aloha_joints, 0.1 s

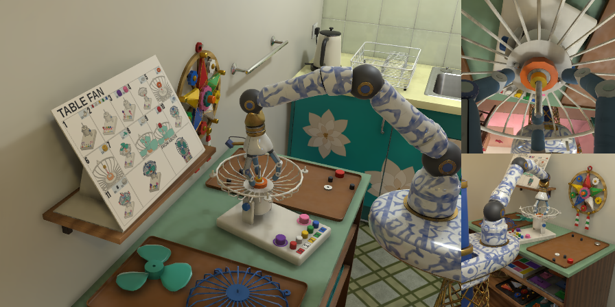R joints -19 43 -8 70 8 77 122, 565 141 186, -17 -1 -98, -37 -93 7, 68, tips 0 -42 147, 37 21 146, -36 20 146. Torso joints 543. Base. Camera 114 1444 1007, 35 -81 -47, -91 -41 2
[-0.337, 0.746, -0.142, 1.228, 0.131, 1.346, 2.137, 0.48, 0.000, -0.042, 0.147, 0.037, 0.021, 0.146, -0.036, 0.020, 0.146, 0.543, 0.000, 0.000, 0.000]

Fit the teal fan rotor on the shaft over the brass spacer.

[-0.337, 0.745, -0.142, 1.229, 0.131, 1.346, 2.137, 0.50, 0.000, -0.044, 0.147, 0.038, 0.022, 0.146, -0.038, 0.022, 0.147, 0.543, 0.000, 0.000, 0.000]
